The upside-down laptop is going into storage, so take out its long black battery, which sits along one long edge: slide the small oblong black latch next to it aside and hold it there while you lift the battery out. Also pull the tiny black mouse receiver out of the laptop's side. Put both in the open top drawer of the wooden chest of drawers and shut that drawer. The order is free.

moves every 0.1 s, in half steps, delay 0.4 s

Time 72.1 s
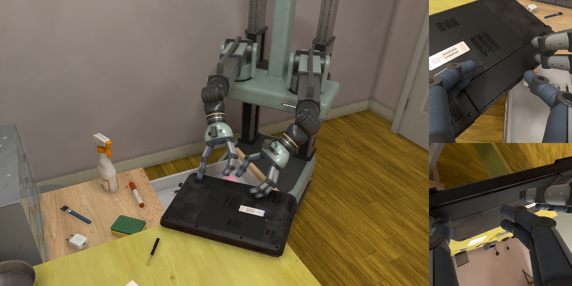C533 R508673476513569429592464482068t500420644i512506645m488505646e504634543 L526676467429563468452491588071t500542645i512459646m488450646e574640511

R530494488496496493500m500503503 L477520507m500538497
R530492488m500502502 Lm500540496
R530490488 Lm500542495
R530490488 Lm500543494
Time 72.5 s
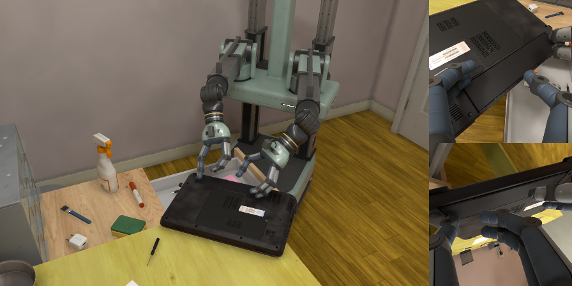C533 R505673477510570430591466478031t500433648i512482632m488481631e504634544 L526676467430563467452491587071t500542645i512459646m488449647e575640511

Lm500545493
R528498488 Lm500546492
L476520511m500547491
Lm500547491
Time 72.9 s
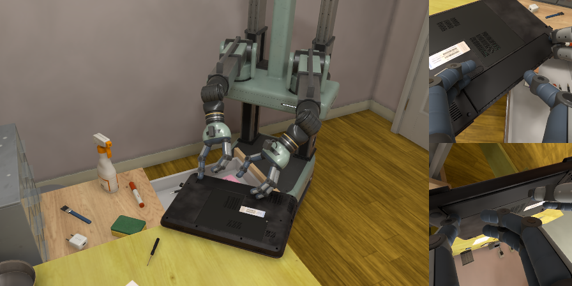C533 R506673476509570429591465478033t500433648i512483634m488483634e505633544 L526676467430563467452492587071t500542645i512459646m488449647e575640511

Lm500548490
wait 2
L474518513m500548489
Rt500540503i500502501m500501501
R528498488t500532504i500505504m500505504 L474518513
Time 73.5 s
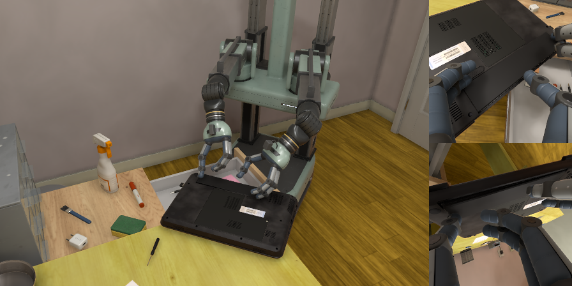C533 R506672476509570429591466478032t500434648i512484634m488483634e505632543 L526676466429563467452492587070t500542645i512459646m488451646e575640510

R528494488496494493500t500523504i500509505m500509505
R529492490t500516504i500511507m500511507
R527492491497494495500t500512503i500511506m500511506
R521492492t500511504i500509505m500509505
R517490493499494496500t500511504m500506503
R517488493t500513505i500504502m500504502
